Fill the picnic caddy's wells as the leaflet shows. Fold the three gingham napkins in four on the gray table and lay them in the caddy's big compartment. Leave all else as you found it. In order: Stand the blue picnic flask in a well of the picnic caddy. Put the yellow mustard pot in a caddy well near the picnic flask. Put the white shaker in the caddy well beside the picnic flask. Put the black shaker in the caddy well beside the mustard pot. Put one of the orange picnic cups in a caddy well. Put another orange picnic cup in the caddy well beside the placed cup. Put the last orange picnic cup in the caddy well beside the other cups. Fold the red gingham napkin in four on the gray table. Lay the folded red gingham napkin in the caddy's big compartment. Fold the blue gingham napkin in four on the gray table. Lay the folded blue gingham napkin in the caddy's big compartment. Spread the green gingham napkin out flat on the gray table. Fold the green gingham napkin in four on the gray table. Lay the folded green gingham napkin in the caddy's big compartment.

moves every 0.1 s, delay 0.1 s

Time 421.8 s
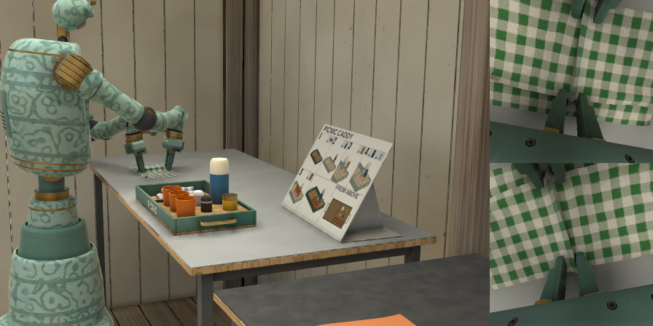C511 R422644931481598492460500592016e409583868 L399643921519598508539500408015e338608965

hold
R499502500500500500500
hold
R500502499500500500497 L500501500500500500497
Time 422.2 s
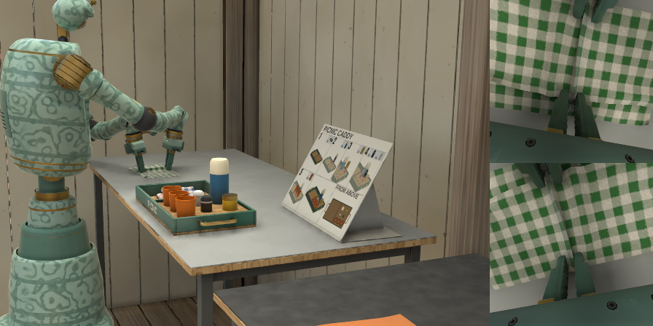C511 R422644931481598492460500592011e409583868 L399643921519598508539500408010e338608965

R500502499500500500497
hold
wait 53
R499499500 L500499500
R499495500500501501500 L499495501
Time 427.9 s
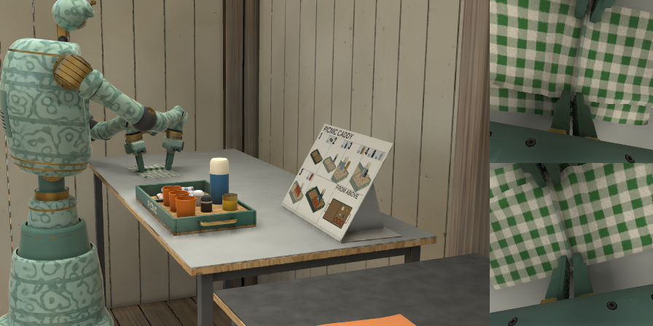C511 R422644931481598492460500592007e409583868 L399643921519598508539500408006e338608965

R499489501501501501495 L499489502501500500500
R499484502502501501500 L498484503502500500500
R498480503 L498481504502500501500
R498478504502501501500 L498480505502500501500e511494504
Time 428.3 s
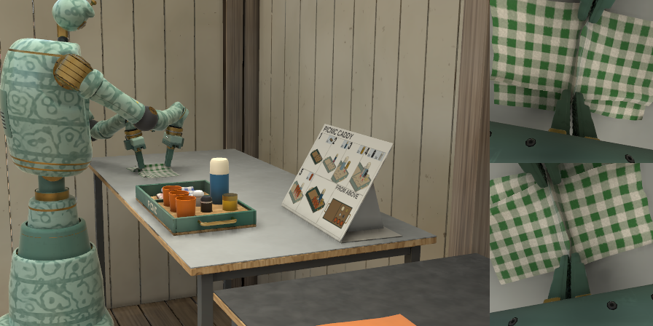C511 R422639932480598494462498592003e410583867 L398638922519598510539502408006e339608965

R498479505502501501500 L498480505502500501500e518486514
R498480504502501501500 L498480506502500501500e523479521
R498480505502501501500 L497480506502500501500e525473524
R497481506502501501500 L496481507502500502500e525469525
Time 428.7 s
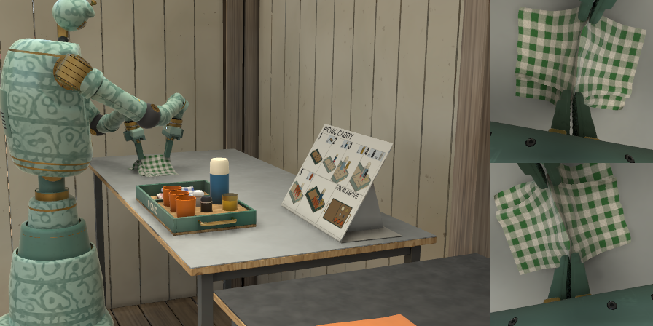C511 R421630934479598497463495593003e412580867 L397629924518598512539505408006e345603970

R495480507 L496481508502499502500e525466525
R495480508502500501500 L495480509502499502500e523464523
R495480509502500501500 L495480509502499501500e520463521
R495481509502501501500 L495480509502500501500e517464519
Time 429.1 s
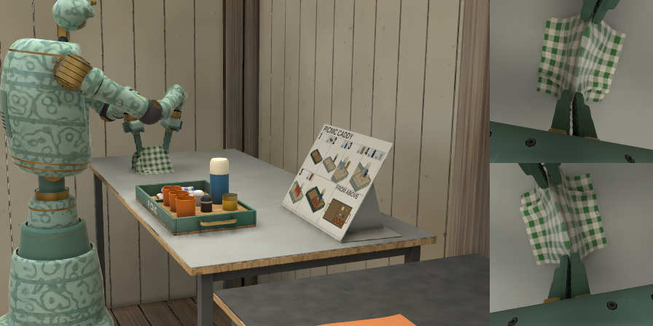C511 R420622937477597500464492593003e414577868 L396621928516597516539508408006e355589981

R494482509502501501500 L494482509502500502500e514466516
R494484510503500501500 L495484510502499502500e512467514
R494485511503500501500 L495486510502499501500e509469513
R494486511503501501500 L494487511503499501500e507470512
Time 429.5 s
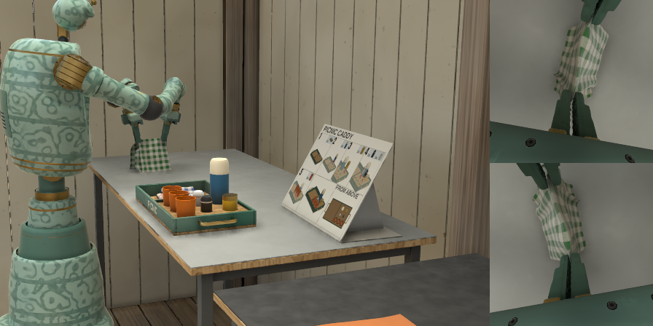C511 R417615942476597503464488593003e414573870 L393614932515597519540512409006e361574988

R494488511503501501500 L493487511503500501500e505471511
R493489510 L494489510503500502500e504472509
R495492508502500501500 L495492508e502478507
R497494506 L496494506501499501500e501485505
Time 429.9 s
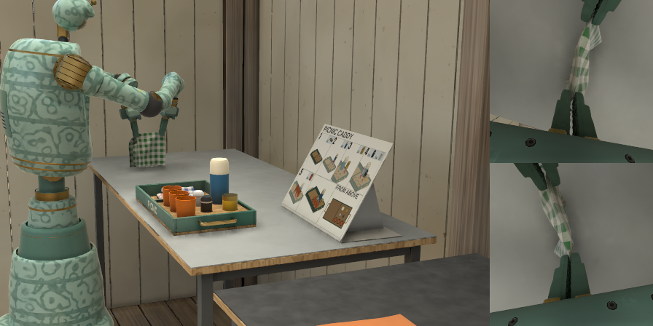C511 R415609946475597507465485592003e414571873 L391609936513596523540516410006e364562993

L498497503e501492503
Le500497501
hold
hold
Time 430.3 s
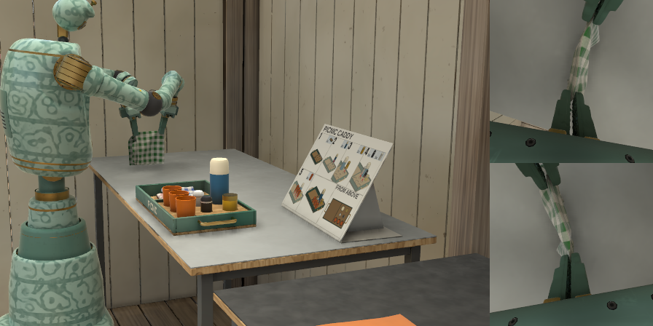C511 R414609947474596508466483592003e413570874 L390608937512596524541517410006e364557994

R499500500
hold
hold
hold
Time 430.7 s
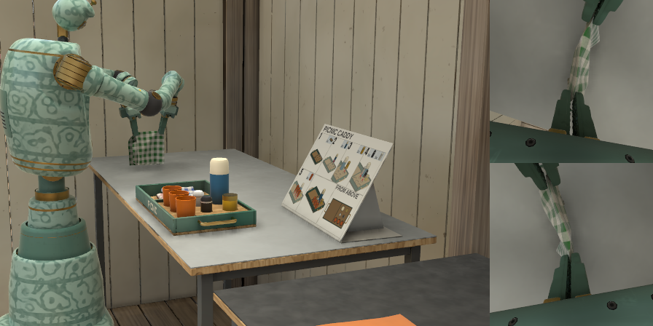C511 R414609947474596508466483592003e413570874 L390608937512596524541517410006e364558994

hold
hold
hold
hold
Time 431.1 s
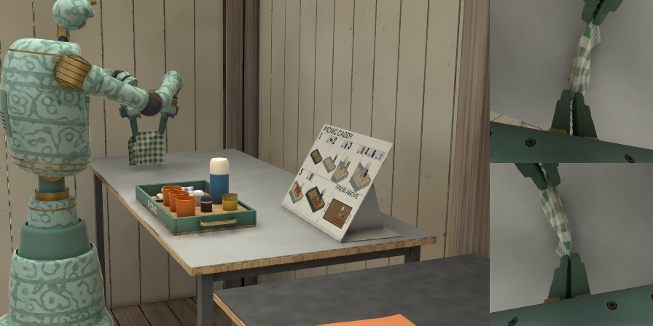C511 R414609947474596508466483592003e413570874 L390608937512596524541517410006e364558994

hold
hold
hold
hold
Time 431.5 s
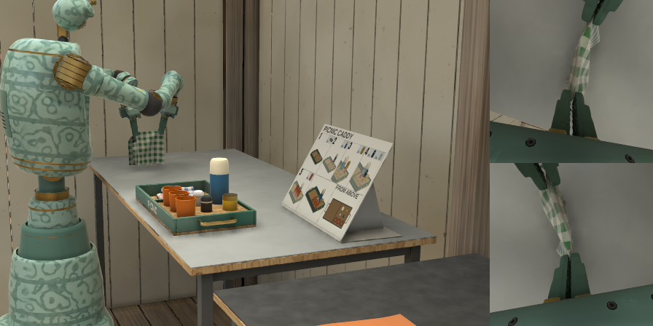C511 R414609947474596508466483592003e413570874 L390608937512596524541517410006e364558994

hold
hold
hold
hold
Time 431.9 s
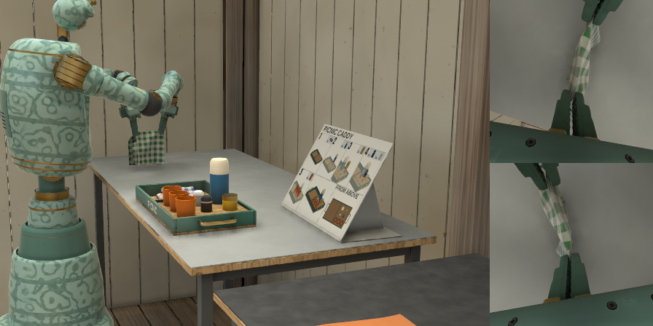C511 R414609947474596508466483592003e413570874 L390608937512596524541517410006e364558994

hold
hold
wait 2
R500503498501501500500 L500503499
R500507497 L500507497501500500500
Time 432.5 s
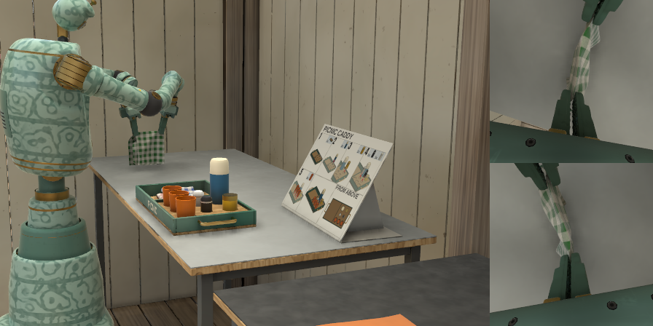C511 R414609947474596508466483592003e413570874 L390608937512596524541517410006e364558994

R501510496 L501510495
R502510495501500501500 L502510494501500500500
R503509493502500501500 L502509494501500501500
R503506493 L502507493502500501500
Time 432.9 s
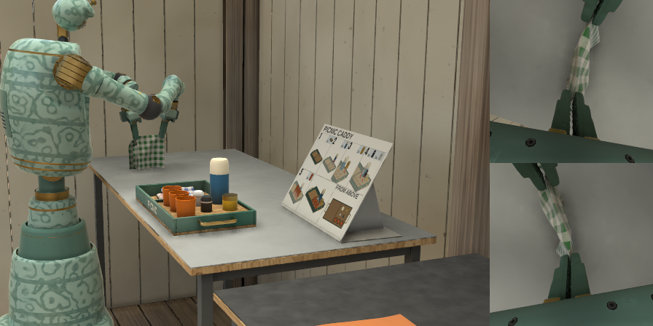C511 R415613945474596509467482592003e413573872 L391612936512596525541518411006e365560992

R502505493501500500500 L502505492
R502505492501500500500 L503504492
R503504491 L503504492501500500500
R503503491501501501500 L503503491e507504490
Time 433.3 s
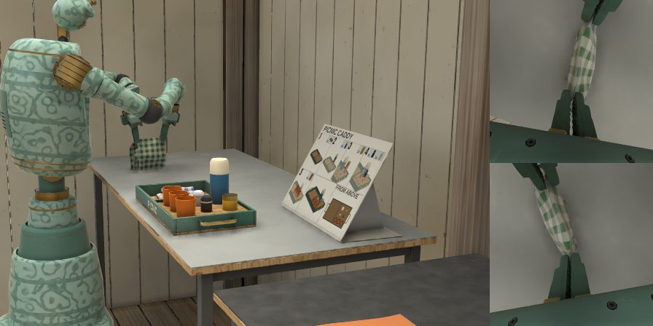C511 R416615942473596511467480592003e414576868 L392615932511596527541520411006e368561988

R503504491 L503503491501499500500e506504489
R503504491501500501500 L503504491
R504503491 L503504491501500500500
R503504490501500500500 L503504490
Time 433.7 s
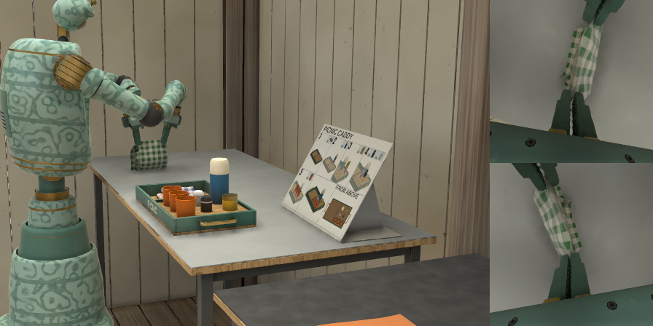C511 R418617938472595513467478592003e415578863 L394617929510595528542522412006e370562984

R504504490 L504503490501500500500
R504504490501500500500 L503503490
R503503490 L503503490501500501500e509495489
R503503490501500501500 L503504490e509493489
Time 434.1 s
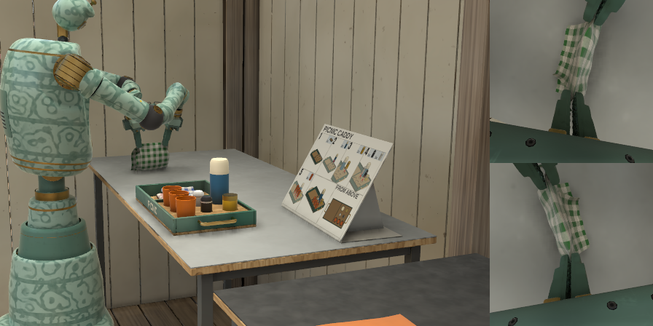C511 R420619934473595514467477592003e416581859 L396618924510595529541523412006e373563979

R504504490 L504504490
R504504490501501501500 L504504489500500500500
R503504490 L503504489501500500500
R504505489501500500500 L503504489
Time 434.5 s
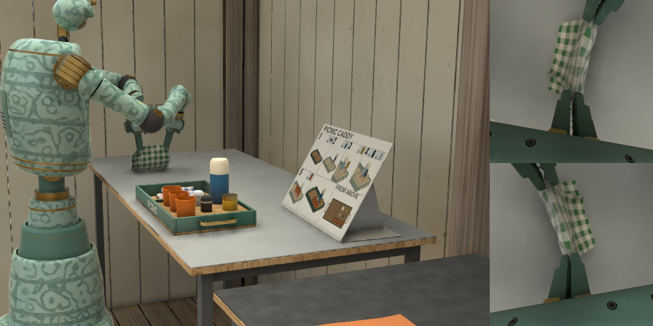C511 R421621930472595515468476592003e417583854 L397620920509595530541524412006e376562974

R504506489501500500500 L504505489501499500500
R504507489502500500500 L504507490501499501500
R504508489502500501500e496510489 L504508489502500501500
R504509489502501501500 L504509489
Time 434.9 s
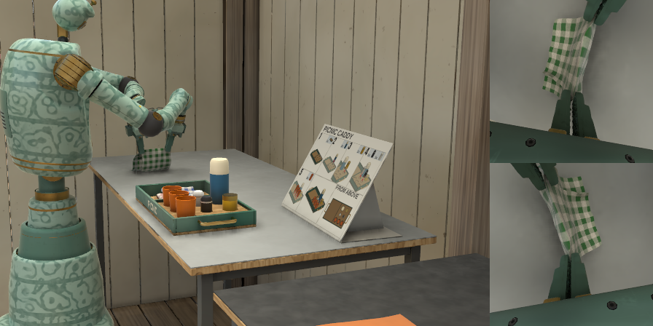C511 R423624925471594517468473591003e417585849 L399623916508594532542526413005e379563969

R504509489 L504509489502500500500
R504510489501500500500 L503510489
R504510489502500501500 L504510489501499500500e500511485
R504511490 L504511489501499501500
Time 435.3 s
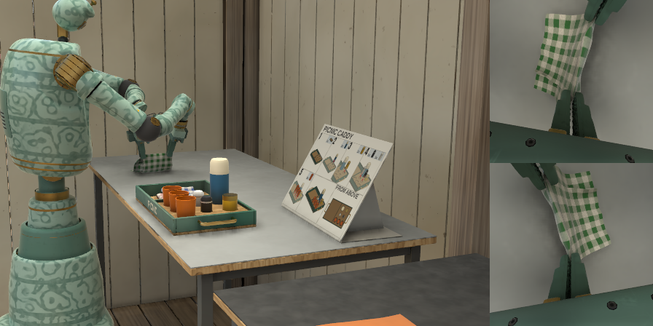C511 R425628921470593520469471591003e415589845 L401627911507593535542529414005e380565962

R504511489501501500500 L504511489
R504513489501501500500 L504512489501500500500
R504513489 L503513489
R504513489501500501500 L504513489501500500500
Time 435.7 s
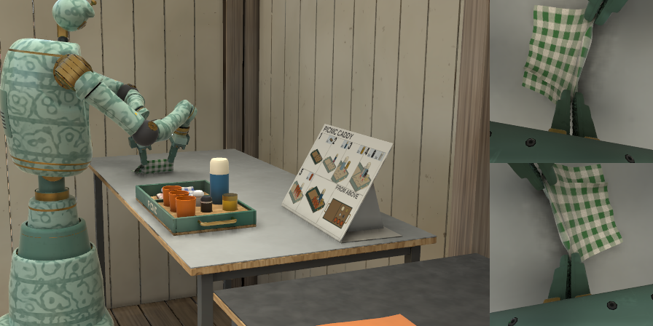C511 R427633916470593522470469590003e414592840 L403632906506593537542531415005e380570956

R504512490 L503512490
R503510491 L503510491
R502507493 L502507493
R502505495 L502505495
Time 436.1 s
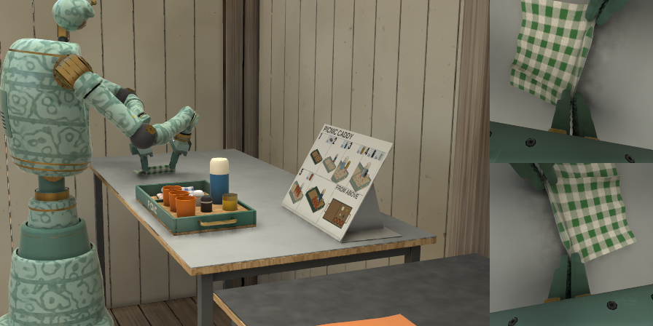C511 R429638912469592522470468590003e412594837 L405638902505593537542532415005e379573950

R501504496 L501504496
R501503497 L501503497
hold
hold
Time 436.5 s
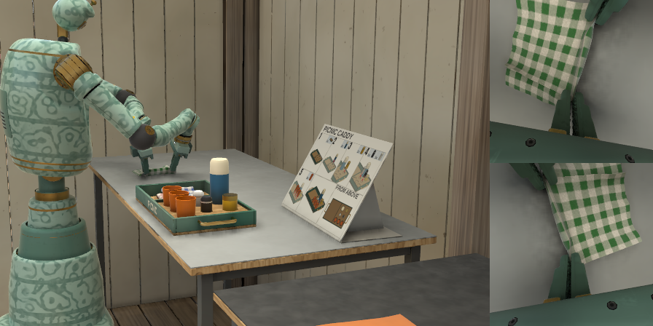C511 R429640910469592522470468590003e412595835 L405639901506593537542532415005e379575948

hold
R499500499499500499500 L500499499499500499500
R500500498498499499526 L500499497498501499523
R501499496496499498500 L501500496496501499500
R502499495495499498509 L502500496495501498522
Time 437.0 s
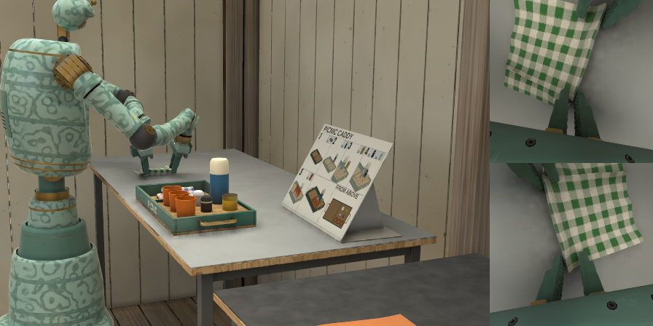C511 R430640910470593520469471591029e412595835 L406639900507593535542529414025e379575948

R502500495494499498500 L501500495494501497500e494509508
R502500494493498497500 L501501494493502497500
R502500493492498496500 L502501493492502497500
R502501493491498496503 L503501492491502496503
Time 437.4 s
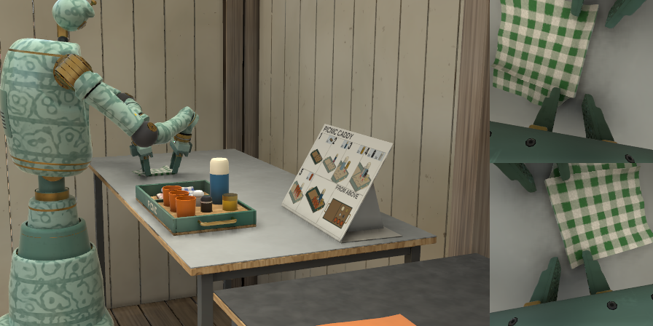C511 R431640907474596510466481592032e414593837 L407639898511596526541519411032e376578951

R503500493492498497500 L503500492492502496500
R503500492492498497500 L503500493493502497500
R503499491493499497500 L503500492493502498500
R503499492494499498500 L503499492494501498500
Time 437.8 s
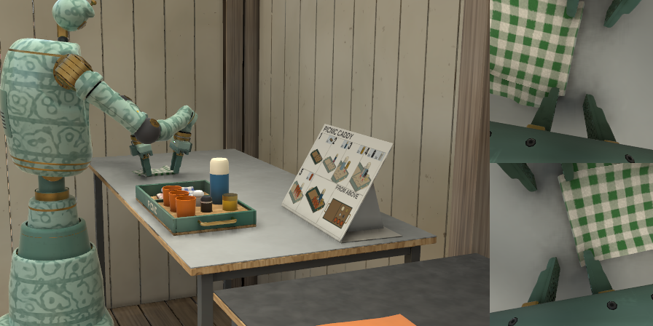C511 R432640904478598498463494593035e416590839 L408640894516598514539507408035e374581954

R503499493496499499500 L502498493495501498500
R501497495497499499503 L501497495497501498503
R500493498 L500493498
R499488502 L499488501499500500503
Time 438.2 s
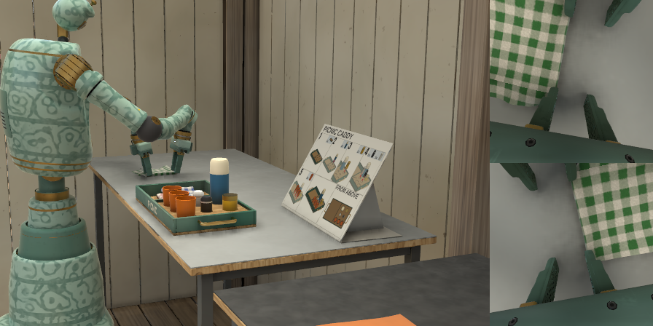C511 R433639902481598492462500592038e417588839 L409639892519598508538500407038e373582955

R498485504 L498486504
R497485505500500500505e503495504 L498486506500500500503
R495489508 L499489509
R494494510 L500494511
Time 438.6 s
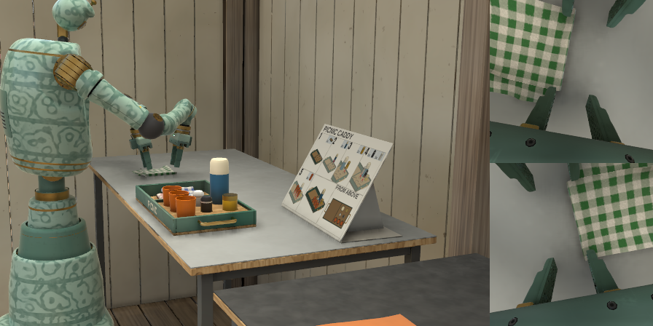C511 R432634903481598492462500592043e419586840 L408633894519598507538500407043e374580958

R495497509 L501497512
R495498508 L501498511
L501499506
R499500501500500500503 L500500502
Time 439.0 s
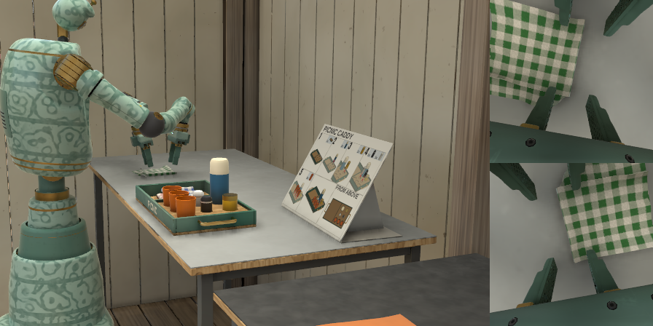C511 R430633907481598492462500592043e419585843 L409632898519598507538500407043e374578962

hold
hold
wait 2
R499502501 L499501501
R499504503 L499504503
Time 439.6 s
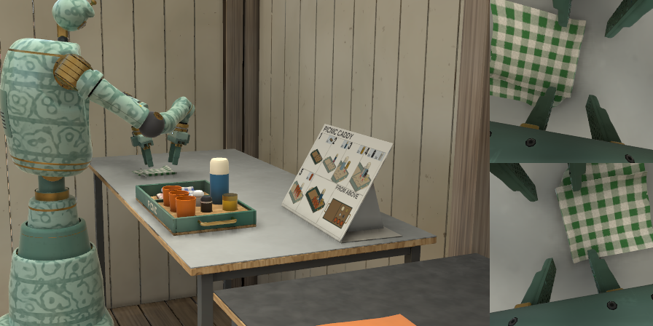C511 R430633907481598492462500592046e419585843 L409632899519598508538500407043e374578962

R498507505500500500497 L499507505
R498510506 L499510506
R499511505 L499510505
R499511504 L499510504
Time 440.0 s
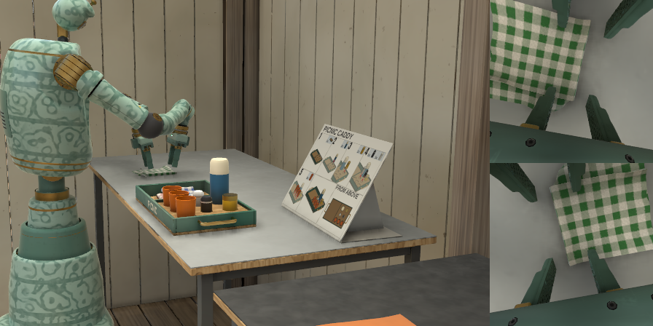C511 R430636909480598492462500592046e417586845 L409635900519598508538500407043e372580964

R499511503 L499510502
R499510501 L499510501
R500510500 L499510500
R500509500 L499510500
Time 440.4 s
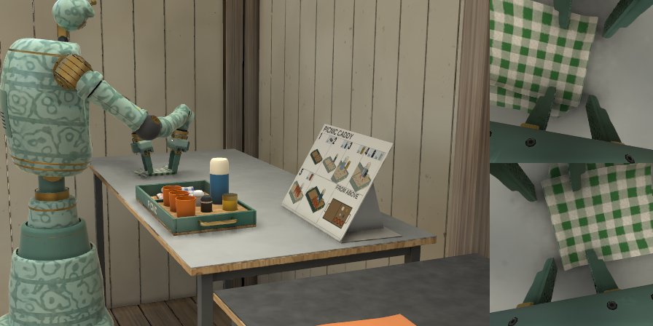C511 R429641910480598492462500592043e415588847 L408639902519598508538500407043e370582964

R499507500 L500507500
R499505500 L500505500
hold
R500502500
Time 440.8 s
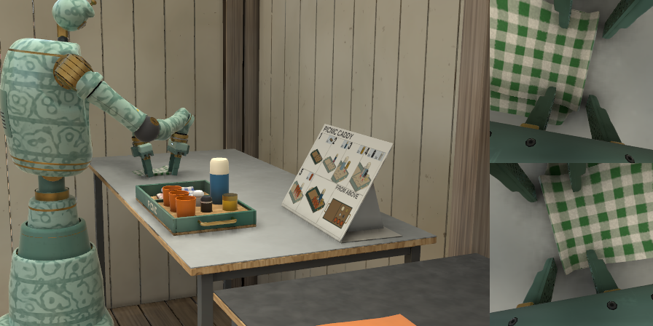C511 R429644910480598492462500592043e414590848 L408643902519598508538500407044e369584964

hold
hold
R499501501499500500496 L499502501500500500495
R499501502499500500491 L499501502500500500490
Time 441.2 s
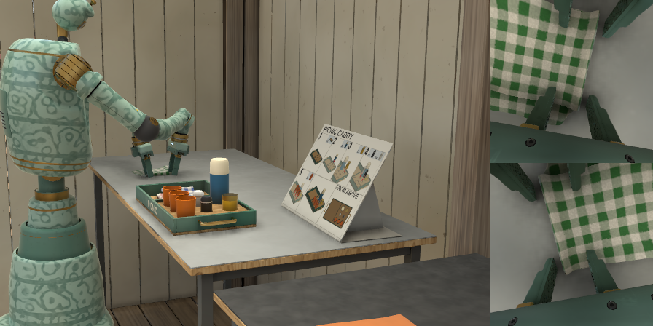C511 R429644910480598492462500592042e414590848 L408643902519598508537500407041e369584964

R499502502 L499501503
R499502501500500500494 L499502503499499500494
R499502502 L499502503
R499502502499500500493 L499501503500500500493
